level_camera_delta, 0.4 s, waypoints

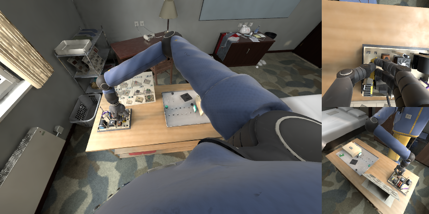R -320 766 458, 0 100 -6, -99 -1 -11, 0, tips 0 -10 175, 15 5 177, -15 7 177. Base. Head -26 53. Camera 1654, 0 80 60, 100 0 0

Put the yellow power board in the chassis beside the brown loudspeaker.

R501499499495500504500t500508496i500494498m500492497 B500500500
